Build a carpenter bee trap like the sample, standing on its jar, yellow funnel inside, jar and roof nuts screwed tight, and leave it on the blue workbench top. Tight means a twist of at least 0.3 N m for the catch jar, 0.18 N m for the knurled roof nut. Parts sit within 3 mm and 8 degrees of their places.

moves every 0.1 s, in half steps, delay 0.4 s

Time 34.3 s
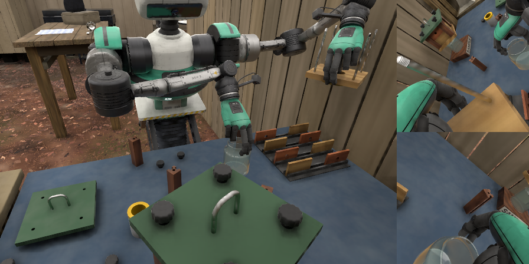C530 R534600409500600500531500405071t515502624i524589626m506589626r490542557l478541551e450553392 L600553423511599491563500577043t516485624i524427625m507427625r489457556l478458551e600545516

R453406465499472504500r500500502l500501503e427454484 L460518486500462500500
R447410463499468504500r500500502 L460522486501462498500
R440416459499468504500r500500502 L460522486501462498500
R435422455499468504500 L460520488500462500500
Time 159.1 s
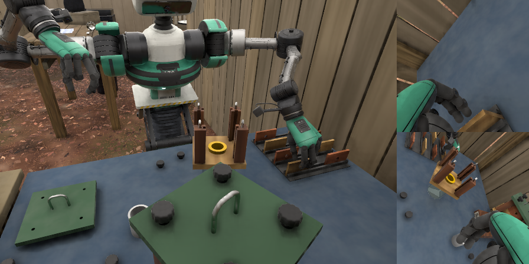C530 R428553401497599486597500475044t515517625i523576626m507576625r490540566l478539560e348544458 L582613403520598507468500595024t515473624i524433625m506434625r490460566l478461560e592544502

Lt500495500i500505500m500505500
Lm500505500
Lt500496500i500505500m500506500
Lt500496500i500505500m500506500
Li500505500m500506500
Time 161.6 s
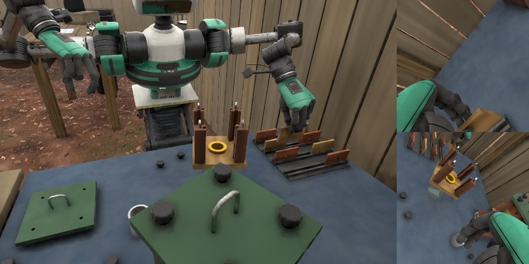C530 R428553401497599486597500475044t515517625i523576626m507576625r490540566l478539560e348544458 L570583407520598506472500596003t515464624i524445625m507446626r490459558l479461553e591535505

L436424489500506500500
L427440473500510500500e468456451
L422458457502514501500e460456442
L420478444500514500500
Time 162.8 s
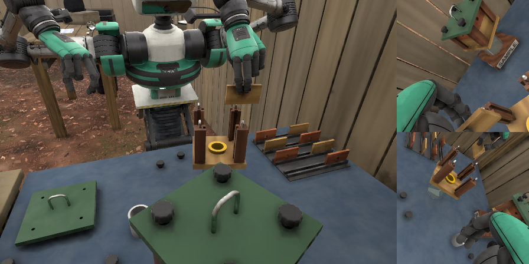C530 R428553401497599486597500475044t515517625i523576626m507576625r490540566l478539560e348544458 L528549391521598503492499600003t515464624i524445625m507446626r490458556l478459551e571516478

hold
hold
hold
L499508502497504497500
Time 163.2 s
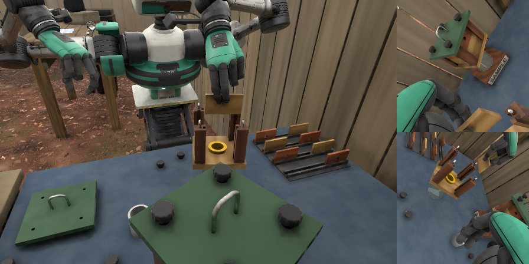C530 R428553401497599486597500475044t515517625i523576626m507576625r490540566l478539560e348544458 L516552382521598501498500600003t515464624i524445625m507446626r490458556l478459551e562516470

L497520501496506494500
L500530500497504495500
L500532500
L500520500
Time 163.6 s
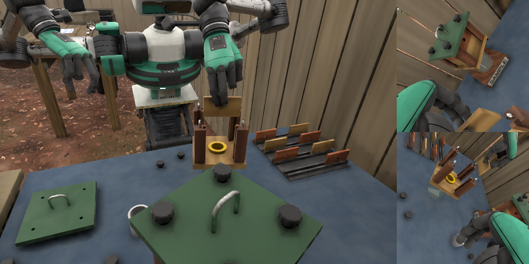C530 R428553401497599486597500475044t515517625i523576626m507576625r490540566l478539560e348544458 L516552381521598500498500600003t515464624i524445625m507446626r490458556l478459551e562516469

L500508500
hold
hold
hold
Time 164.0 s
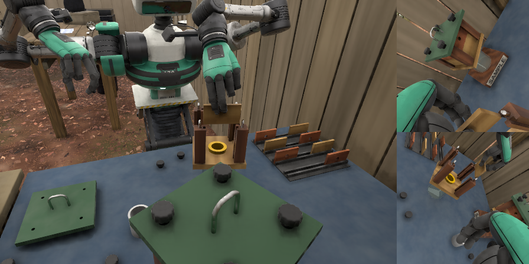C530 R428553401497599486597500475044t515517625i523576626m507576625r490540566l478539560e348544458 L516558381524597498501502600003t515464624i524445625m507446626r490458556l478459551e563518469

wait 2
L499500502
L499504502
L502508501
L502508501502502501500
L500508500
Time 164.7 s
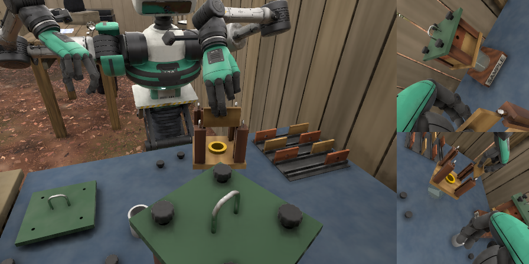C530 R428553401497599486597500475044t515517625i523576626m507576625r490540566l478539560e348544458 L516559381524597498501502600003t515464624i524445625m507446626r490458556l478459551e564519469

L500508500500500500500
hold
L499502502
hold
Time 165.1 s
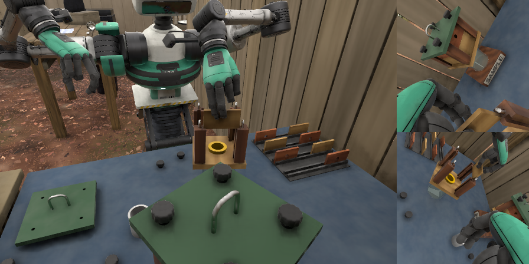C530 R428553401497599486597500475044t515517625i523576626m507576625r490540566l478539560e348544458 L516561381523597498502501600003t515464624i524445625m507446626r490458556l478459551e564520469

hold
hold
L500522500e502502501
L500544500e503506499
L500556500
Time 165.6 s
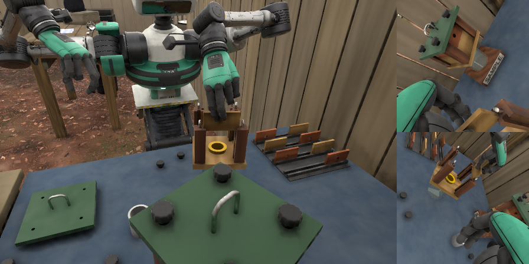C530 R428553401497599486597500475044t515517625i523576626m507576625r490540566l478539560e348544458 L516562381524597498501502600003t515464624i524445625m507446626r490458556l478459551e564520469

L502556501
L500558500
L500556500
L499552502
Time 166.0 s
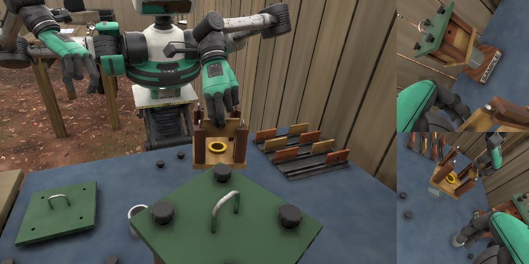C530 R428553401497599486597500475044t515517625i523576626m507576625r490540566l478539560e348544458 L516568381524597498501502600003t515464624i524445625m507446626r490458556l478459551e564521469

L499546502
L500526500
L500508500
hold
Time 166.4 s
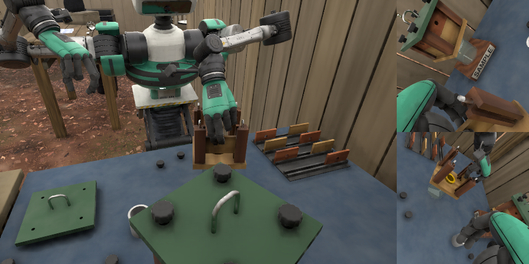C530 R428553401497599486597500475044t515517625i523576626m507576625r490540566l478539560e348544458 L516580381524597498501501600003t515464624i524445625m507446626r490458556l478459551e566526467

hold
Lt500494498i499503499m499504498
L500500500502502501500t499500500i500501500m500501500
Lt500501500i500499500m500499500
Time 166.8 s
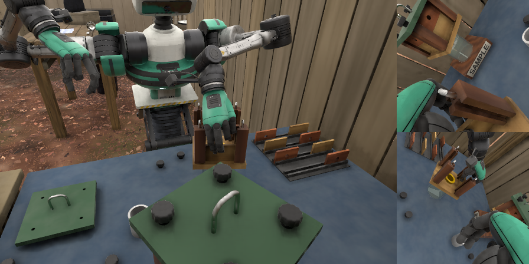C530 R428553401497599486597500475044t515517625i523576626m507576625r490540566l478539560e348544458 L516585381524597498501502600003t515464624i524445625m507446626r490458556l478459551e566528467

L500496500500500500500t500501500i500498500m500498500
L500472500t500502500i500497500m500497500e499482504
L500444500t500502500i500497500m500497500e496474507
L499424502t500508500i500492500m500489500r500501504l500500502e495470509
L501414503t500506500i500492500m500490499l500501503e496470511
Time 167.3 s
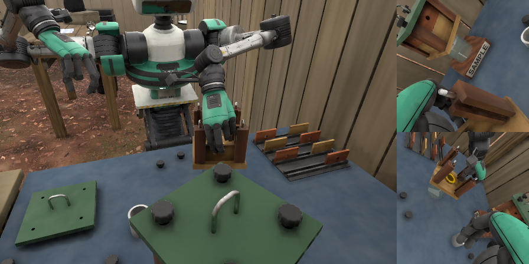C530 R428553401497599486597500475044t515517625i523576626m507576625r490540566l478539560e348544458 L516585381523597499502501600006t515466625i524445625m507446626r490458556l478459551e566529467

L504412506t500503500r500503504l501502504e494468511
L515418513500498500500r500501505l501501505e502472518
L538436536500492500500e523474537
L562458559502488501500r500499503l500500503
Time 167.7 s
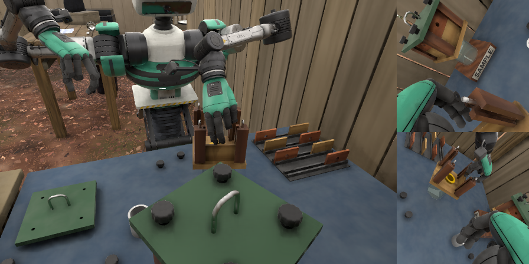C530 R428553401497599486597500475044t515517625i523576626m507576625r490540566l478539560e348544458 L516575381523597498502501600014t515469625i524440625m507440626r490458557l478459552e566524468

L573466571501488503500r500500502
L576470574499488502500r500500502l500500501
L576478576502486501500
L576486576502486501500e546510577
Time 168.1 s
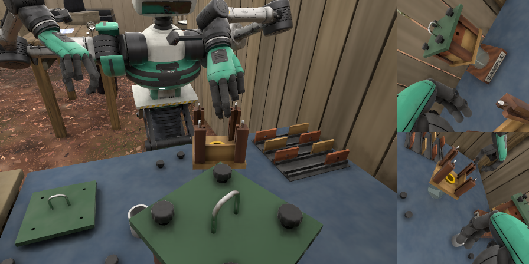C530 R428553401497599486597500475044t515517625i523576626m507576625r490540566l478539560e348544458 L520559385523597499499501600024t515472625i524434625m507433625r490460564l479461557e567518473

L574500574502486501500e543516580
L575516572502486501500l501500501e541528579
L569544565502488501500
L561564558502490501500
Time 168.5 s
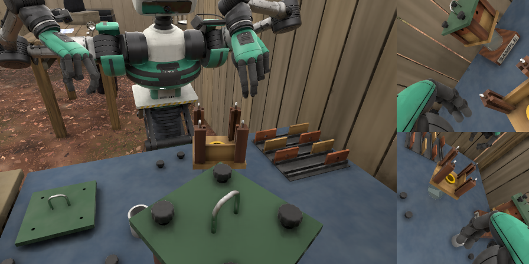C530 R428553401497599486597500475044t515517625i523576626m507576625r490540566l478539560e348544458 L536552400522598501490502600024t515472625i524434625m507433625r490460566l478461559e579519488

L549582548502492501500
L541590541502492501500
L538594536502494501500
L537594536502494501500
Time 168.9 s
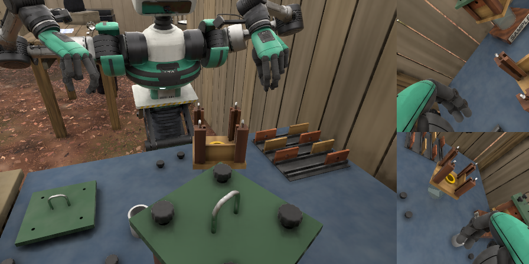C530 R428553401497599486597500475044t515517625i523576626m507576625r490540566l478539560e348544458 L551556415521598503481501598024t515472625i524434625m507433625r490460566l479461560e588525504

L537594536500494500500
L537594536500494500500
L533590534500494500500
L528582530500494500500
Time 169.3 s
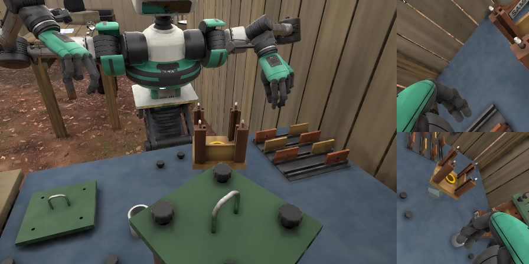C530 R428553401497599486597500475044t515517625i523576626m507576625r490540566l478539560e348544458 L561574424520598505475500597024t515472625i524434625m507433625r490460566l479461560e593536517

L519570519
L508554509
L503528503
L500508500
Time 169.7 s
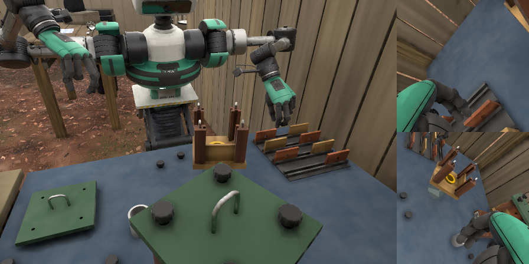C530 R428553401497599486597500475044t515517625i523576626m507576625r490540566l478539560e348544458 L569594432520598506471500596024t515472625i524434625m507433625r490460566l479461560e594545528

hold
L500498500
L500502500
L500516500500496500500
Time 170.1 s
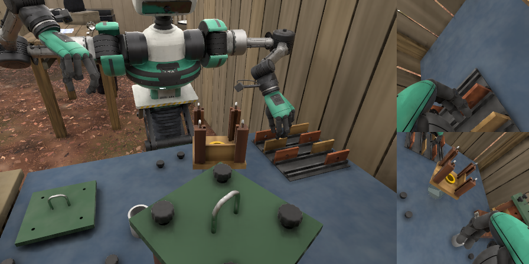C530 R428553401497599486597500475044t515517625i523576626m507576625r490540566l478539560e348544458 L571606435520598506470500595024t515472625i524434625m507433625r490460566l479461560e593548531

L498530499
L498536499500496500500
L498532499
L500518500500500500500
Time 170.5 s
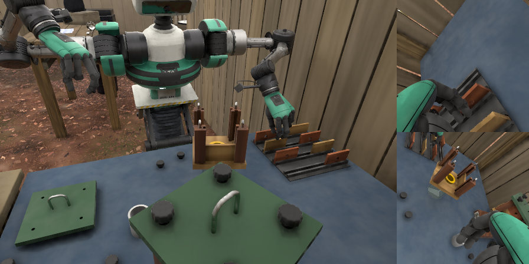C530 R428553401497599486597500475044t515517625i523576626m507576625r490540566l478539560e348544458 L571607434520598506469500595024t515472625i524434625m507433625r490460566l479461560e593548531

hold
hold
hold
Lt500494500i500505500m500505500
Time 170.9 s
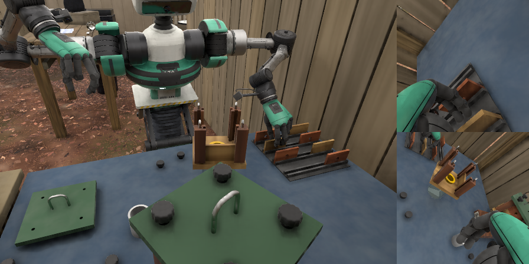C530 R428553401497599486597500475044t515517625i523576626m507576625r490540566l478539560e348544458 L571614434519598507467500594024t515472625i524434625m507433625r490460566l479461560e594548529

hold
Lt500494500i500505500m500505500
Lt500495500i500506500m500505500
Lt500495500i500505500m500505500
Lt500495500i499506500m500505500
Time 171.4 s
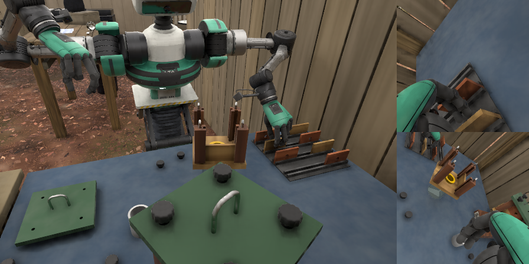C530 R428553401497599486597500475044t515517625i523576626m507576625r490540566l478539560e348544458 L571614434520598507467500595018t515470625i524437626m507436625r490460566l479461560e594549529

Lm500505500
Lt500500499i500501499
Lt500493498i499503499m499502499r500500499l500500499
Lt501488496i499505498m499502498r500500497l500500498
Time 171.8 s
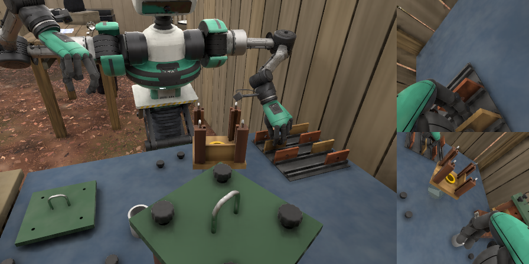C530 R428553401497599486597500475044t515517625i523576626m507576625r490540566l478539560e348544458 L571614434520598507467500595006t515464625i524443626m507442625r490460566l479461560e594549529

Lt501485495i499506498m499504497l500500497
Lr500500497
L499486502i499507498r500500497l501500498
L500464500t501488496m500506497r500500497l501499498
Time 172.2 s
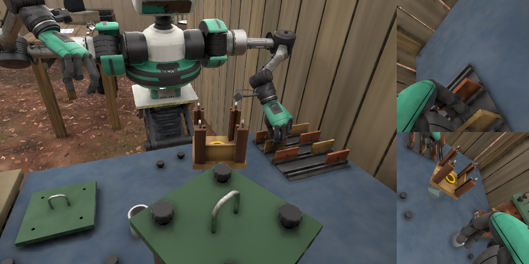C530 R428553401497599486597500475044t515517625i523576626m507576625r490540566l478539560e348544458 L571614434520598507467500595005t515464625i524444626m506444626r490460566l479461559e594549529

L494442498r500500497l501499498
L487430496500502500500i498507497r500500497l500500498
L480420491500504500500e503478486
L473410487502504501500r500499497l500500498e504468474
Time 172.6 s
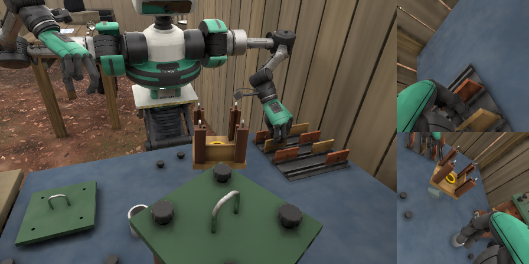C530 R428553401497599486597500475044t515517625i523576626m507576625r490540566l478539560e348544458 L571612434519598507467500595003t515462624i524444626m506443625r490460562l479460556e594549529

L467404485502506501500e500466468
L465404484500506500500e497466465
L468404483500506500500r499499499l500499499e497462465
L467404485500506500500
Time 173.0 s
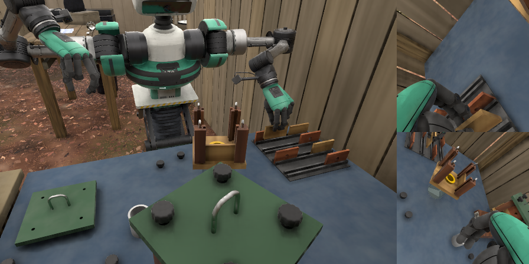C530 R428553401497599486597500475044t515517625i523576626m507576625r490540566l478539560e348543458 L568596433520598506469500595003t515462624i524444626m506443625r490460559l479460554e594546529

L465404484500506500500
L462404481500506500500r500498499l500499499
L453412478500506500500
L442424472502508501500e477446442
